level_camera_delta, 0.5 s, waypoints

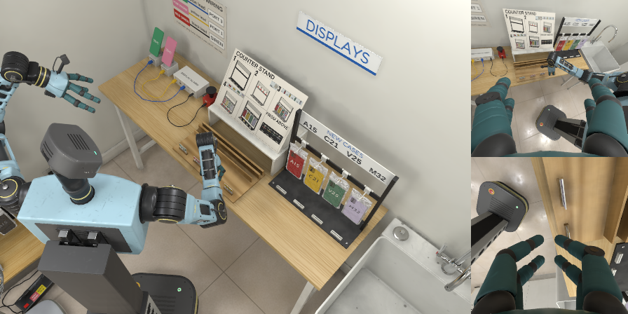R -83 1459 883, 12 98 -19, 85 0 52, 15, tips 19 -16 131, 19 15 131, -19 16 131, -19 -16 131. L -457 922 866, 72 67 17, 42 -23 -88, 112, tips 19 66 131, 19 -66 131, -19 -66 131, -19 66 131. Base. Camera 1587, 1 83 56, 100 -1 0

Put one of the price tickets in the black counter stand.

R506500496500500501499t500500501i500500500m500500500r500500501 L509498494501500501500 B456392589
